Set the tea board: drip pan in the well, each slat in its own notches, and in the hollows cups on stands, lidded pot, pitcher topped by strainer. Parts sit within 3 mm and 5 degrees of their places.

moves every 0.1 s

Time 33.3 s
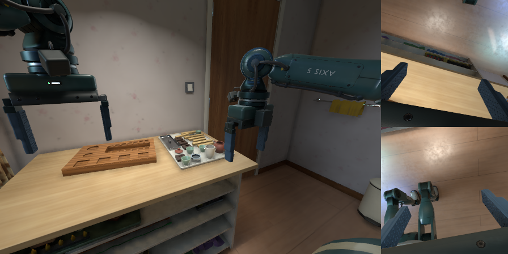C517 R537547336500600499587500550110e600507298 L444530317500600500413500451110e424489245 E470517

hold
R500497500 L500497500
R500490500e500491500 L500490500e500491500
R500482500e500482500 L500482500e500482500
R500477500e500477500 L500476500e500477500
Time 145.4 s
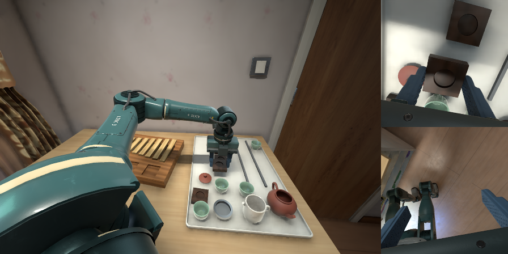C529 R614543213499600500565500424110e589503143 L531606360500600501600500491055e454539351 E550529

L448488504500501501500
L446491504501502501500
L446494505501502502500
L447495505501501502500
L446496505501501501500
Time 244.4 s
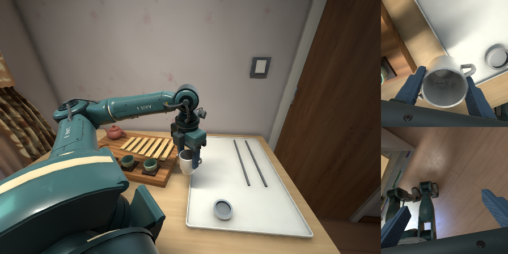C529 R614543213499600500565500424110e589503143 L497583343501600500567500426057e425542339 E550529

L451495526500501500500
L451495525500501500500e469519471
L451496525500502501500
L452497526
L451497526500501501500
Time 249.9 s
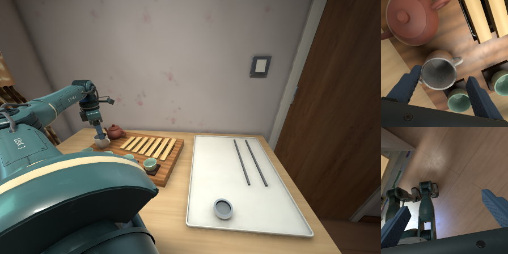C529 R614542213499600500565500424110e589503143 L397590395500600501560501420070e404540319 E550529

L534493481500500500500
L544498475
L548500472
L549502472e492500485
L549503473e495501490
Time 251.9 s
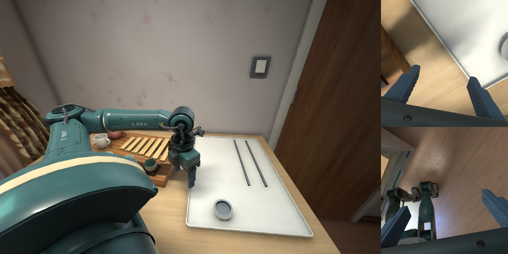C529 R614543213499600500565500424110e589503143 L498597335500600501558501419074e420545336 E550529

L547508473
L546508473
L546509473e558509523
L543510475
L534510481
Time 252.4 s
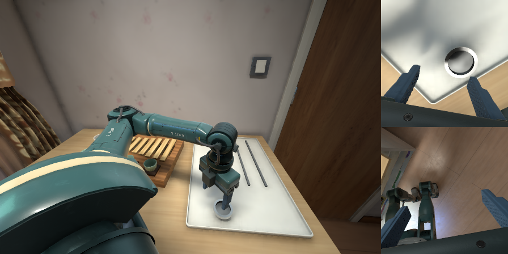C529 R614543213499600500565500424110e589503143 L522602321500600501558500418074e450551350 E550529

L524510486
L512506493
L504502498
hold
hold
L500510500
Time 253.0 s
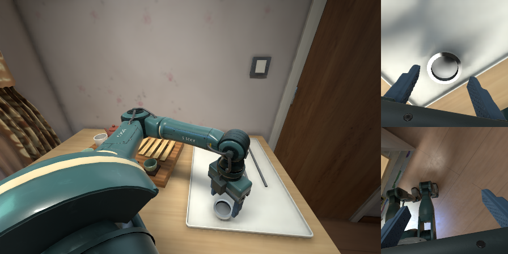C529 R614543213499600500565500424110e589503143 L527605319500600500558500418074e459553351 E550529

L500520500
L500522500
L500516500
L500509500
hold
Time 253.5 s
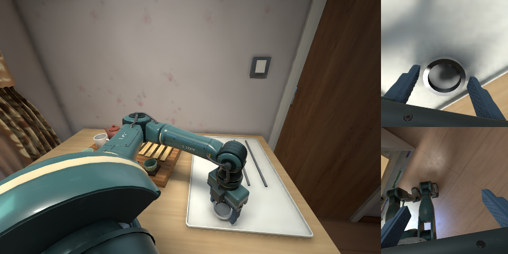C529 R614543213499600500565500424110e589503143 L527613319500600500558500418074e458557351 E550529

hold
L500500500500500500475
hold
hold
hold
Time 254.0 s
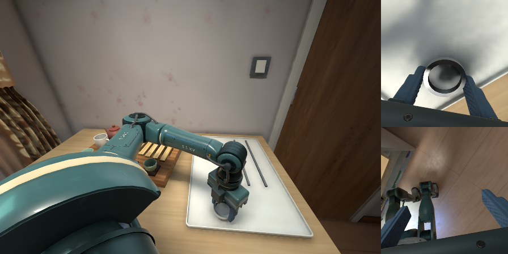C529 R614543213499600500565500424110e589503143 L527613319500600500558500418059e458557351 E550529

hold
hold
L500498500
L500492500
L499485501
L494479504
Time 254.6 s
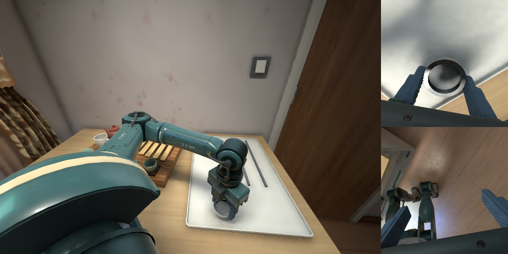C529 R614543213499600500565500424110e589503143 L527610319500600500558500418058e458555351 E550529

L487476508
L475477515
L464479521
L457483524
L456485526
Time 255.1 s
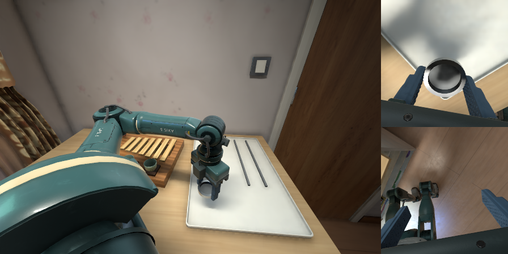C529 R614543213499600500565500424110e589503143 L512598328501600500558500418058e438549347 E550529

L456487526
L456489526
L455490526
L454491527500499501500e461493467
L455491526e466497467
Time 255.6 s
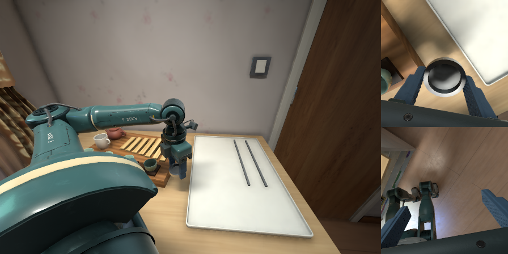C529 R614543213499600500565500424110e589503143 L488592342500600500558500419058e413543330 E550529

L454492527
L454492527
L455493526
L454493527500499500500
L454493527e488501480
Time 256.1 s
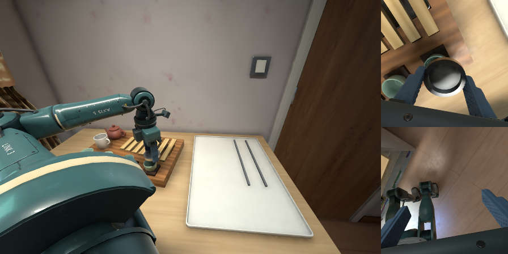C529 R614543213499600500565500424110e589503143 L463588357501600500559500419058e401541314 E550529

L455494527e491502484
L455495527e493500487
L454495526e496499492
L454495526e498500496
L455496526
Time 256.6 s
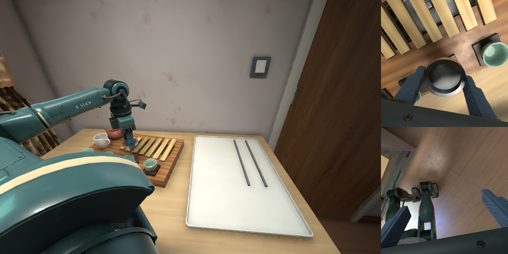C529 R614543213499600500565500424110e589503143 L438585371501600500559499419058e398541308 E550529

L455496527
L454496527501499501500
L454497527e505500510
L454498527e507500513
L455499527e510501519
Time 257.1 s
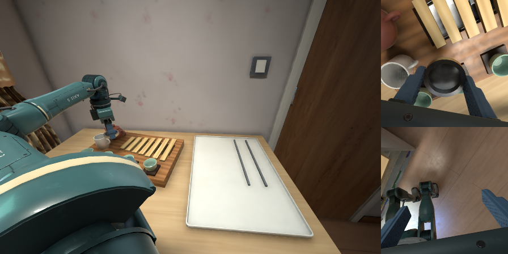C529 R614543213499600500565500424110e589503143 L413583386501600500560499420058e400540312 E550529

L456500527
L460502525
L470507518
L482510512
L492507506
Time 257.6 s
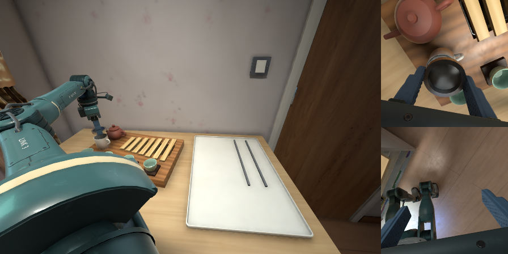C529 R614543212499600500565500424110e589503143 L396585396501600500560499420058e406541322 E550529

hold
hold
hold
L501503499
L501507498
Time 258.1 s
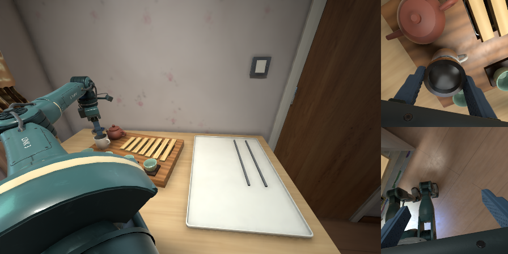C529 R614543213499600500565500424110e589503143 L395587397500600500560500420058e406541322 E550529

L500509498
L500510500
L500510500
L500509500
L500505500
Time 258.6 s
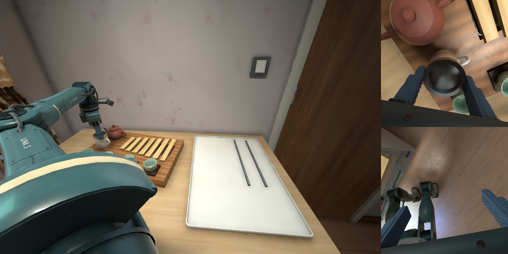C529 R614543213499600500565500424110e589503143 L394592396500600500560500420058e405542321 E550529

hold
hold
L500501499
L500502499
hold
hold
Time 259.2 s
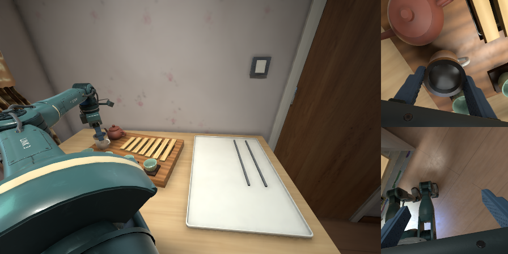C529 R614543213499600500565500424110e589503143 L394593396500600501560500420058e405542321 E550529

L500501499500500500512
hold
hold
hold
L500495500
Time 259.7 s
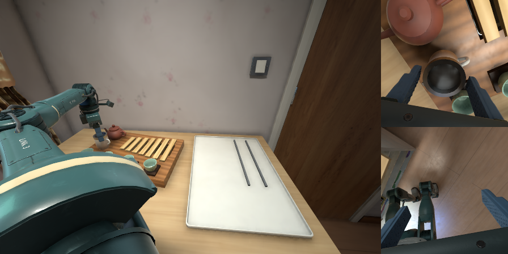C529 R614543213499600500565500424110e589503143 L395593396500600501560500420070e405542321 E550529

L500488500
L498481498
L495477495
L486477487e494498490
L476480478e489498483
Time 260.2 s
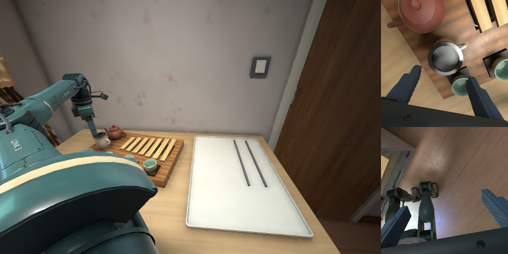C529 R614543213499600500565500424110e589503143 L390582392500600501560501420070e404540319 E550529

L469485470e485497476
L465490466e485498471
L465495467e487498474
L466497468e489499476
L471499472
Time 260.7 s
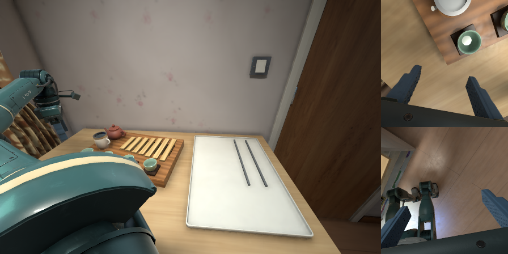C529 R614543213499600500565500424110e589503143 L372578375500600501560501420070e396539305 E550529

L479500480
L487500488
hold
L499500499
hold
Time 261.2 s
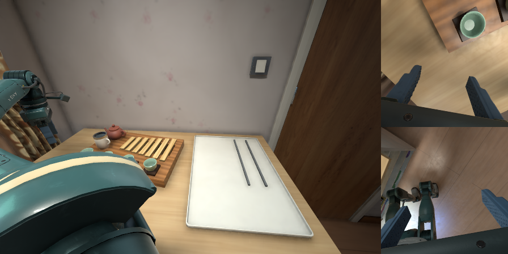C529 R614543213499600500565500424110e589503143 L367578370500600501559500420070e395538301 E550529

hold
hold
hold
hold
hold
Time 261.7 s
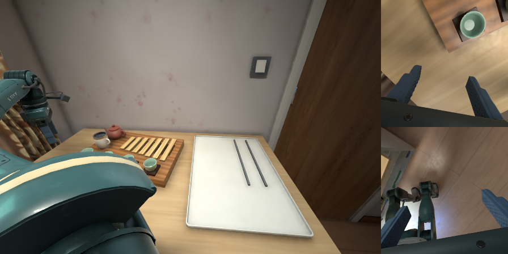C529 R614543213499600500565500424110e589503143 L367578370500600501560500420070e395538301 E550529

done
